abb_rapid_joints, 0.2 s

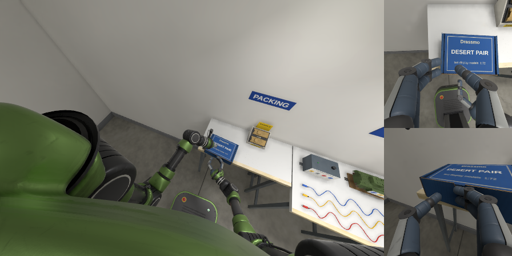R joints -15 -9 56 118 -56 -45, 452 -22 45, 92 37 -13, 37 -93 0, 24, tips 0 -21 145, 12 19 146, -12 21 147. L joints -14 -8 110 40 -72 79, 501 48 180, 52 -10 -85, -19 -98 0, 25, tips 0 22 146, 12 -20 147, -12 -20 147. Torso joints 812. Base. Camera 96 25 964, 50 19 -84, 35 -94 0
T_ROB_R: MoveAbsJ [-15.0,-9.4,56.0,118.3,-55.7,-45.1], vmax, fine, tool0;
T_ROB_R: g_MoveTo 24.1;
T_ROB_R: Set_thumb [0.0,-21.3,145.5];
T_ROB_R: Set_index [11.5,18.7,146.0];
T_ROB_R: Set_middle [-11.5,21.1,146.6];
T_ROB_L: MoveAbsJ [-14.2,-8.0,109.7,40.4,-72.3,79.1], vmax, fine, tool0;
T_ROB_L: g_MoveTo 25.1;
T_ROB_L: Set_thumb [0.0,21.9,145.8];
T_ROB_L: Set_index [11.5,-20.3,146.9];
T_ROB_L: Set_middle [-11.5,-20.3,147.2];
Set_torso [811.7];
Set_base [0.0,0.0,0.0];

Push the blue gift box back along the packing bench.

T_ROB_R: MoveAbsJ [-12.4,-5.5,52.4,115.7,-57.2,-43.7], vmax, fine, tool0;
T_ROB_R: g_MoveTo 25.3;
T_ROB_R: Set_thumb [0.0,-21.3,145.7];
T_ROB_R: Set_index [11.5,21.0,146.4];
T_ROB_R: Set_middle [-11.5,21.3,146.6];
T_ROB_L: MoveAbsJ [-14.4,-8.0,109.7,40.1,-72.2,79.4], vmax, fine, tool0;
T_ROB_L: g_MoveTo 24.6;
T_ROB_L: Set_thumb [0.0,21.8,145.9];
T_ROB_L: Set_index [11.5,-20.8,146.9];
T_ROB_L: Set_middle [-11.5,-19.8,147.2];
Set_base [-0.1,-0.2,0.0];
